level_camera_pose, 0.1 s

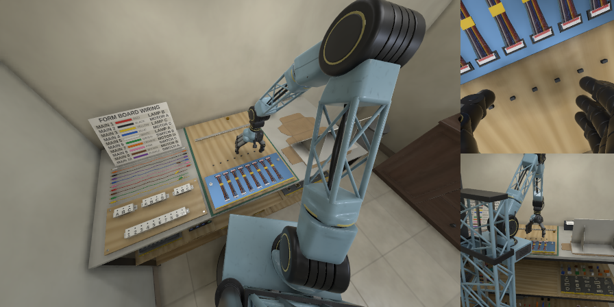R 117 757 592, -8 100 0, -100 -8 5, 123, tips 0 -76 176, 30 70 178, 0 70 178, -30 73 178. Base. Head 7 54. Camera 827, 0 81 59, 100 0 0
R529689398492600500400492505123t500500500i500500500m500500500r500500500 B500500500 E500500

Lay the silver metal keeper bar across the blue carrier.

R521689410494600502404494529107t500507500i500490500m500490500r500489500
